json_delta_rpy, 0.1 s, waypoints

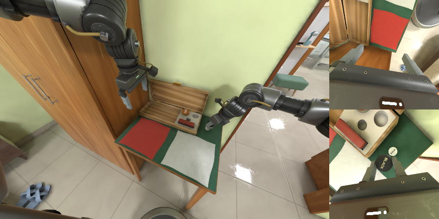R 613 -218 105, 30 22 -93, 59 -80 0, 44. L 505 173 347, 19 1 -98, -93 31 -18, 110. Base. Camera 132 10 616, 74 9 -66, 12 -99 0

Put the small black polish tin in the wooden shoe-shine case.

{"right": {"position": {"x": 81.9, "y": 53.0, "z": 1.4}, "rotation": {"roll": 0.2, "pitch": -0.1, "yaw": -16.3}, "grip": 0.31}, "left": {"position": {"x": 1.4, "y": 1.6, "z": -1.0}, "rotation": {"roll": -0.5, "pitch": -0.1, "yaw": -0.3}}}
